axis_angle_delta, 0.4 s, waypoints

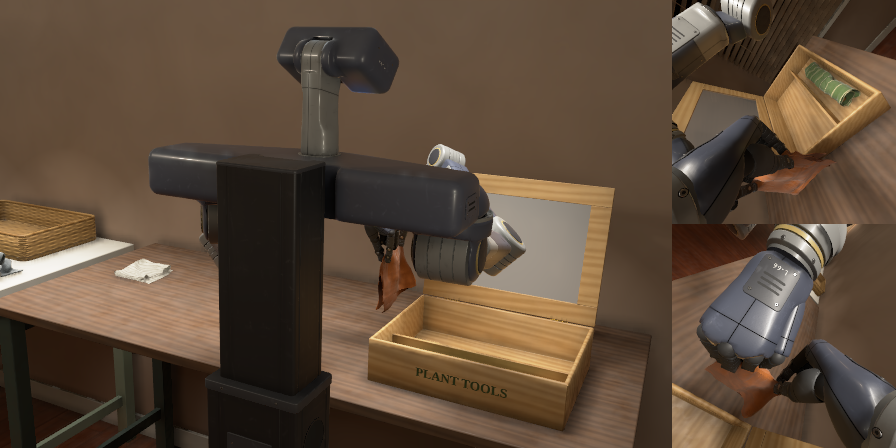R 598 78 1071, 12 0 -99, 1 100 0, 0, tips 15 40 126, 17 53 126, 6 45 63, -10 43 56, -22 42 51. L 513 80 1051, 29 0 -96, 1 100 0, 0, tips 15 -42 126, 16 -57 127, 6 -45 63, -10 -43 56, -22 -42 51. Base. Camera -946 -528 1538, 86 44 -25, 46 -89 2

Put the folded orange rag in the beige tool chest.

right position: 0.0 0.0 0.0; rotation: -0.06 0.99 -0.10 0.6; thumb: 0.2 2.4 -0.9; index: 0.4 -2.1 -0.9; middle: 0.0 0.0 0.0; ring: 0.0 0.0 0.0; little: 0.1 -0.1 0.1
left position: 0.0 0.0 0.0; rotation: -1.00 -0.08 0.00 0.1; thumb: 0.2 -2.4 -0.9; index: 0.4 2.2 -0.9; middle: 0.0 0.0 0.0; ring: 0.0 0.0 0.0; little: 0.0 0.0 0.0
base: -0.1 -6.3 0.0
